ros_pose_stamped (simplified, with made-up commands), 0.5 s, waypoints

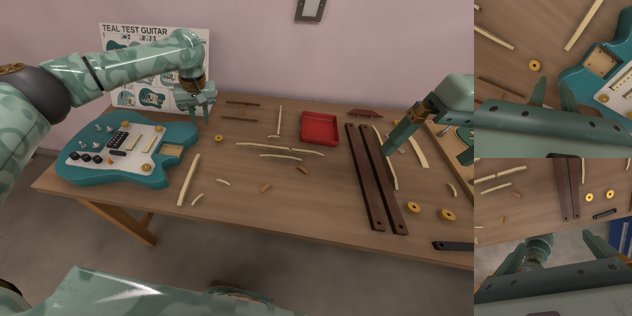R 394 -265 1120, 0 0 -100, 0 -100 0, 110. L 577 208 964, 1 1 -100, -32 95 0, 27. Base. Head 10 52. Camera 145 14 1357, 61 11 -79, 17 -98 0
right_pose: {position: {x: 0.3937, y: -0.2645, z: 1.1201}, orientation: {x: 1.000, y: 0.000, z: -0.001, w: 0.001}}
right_gripper: {position: 0.1100}
left_pose: {position: {x: 0.5772, y: 0.2081, z: 0.9635}, orientation: {x: -0.162, y: 0.987, z: 0.002, w: 0.003}}
left_gripper: {position: 0.0266}
base: {forward: 0.0000, left: 0.0000, turn_left: 0.000}
head: {pan: 0.174, tilt: 0.907}

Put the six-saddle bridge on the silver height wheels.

right_pose: {position: {x: 0.3930, y: -0.2651, z: 1.1204}, orientation: {x: 1.000, y: 0.000, z: 0.000, w: 0.000}}
left_pose: {position: {x: 0.5767, y: 0.2075, z: 0.9641}, orientation: {x: -0.162, y: 0.987, z: 0.003, w: 0.004}}
base: {forward: 0.0152, left: -0.0904, turn_left: 0.000}
head: {pan: 0.173, tilt: 0.908}
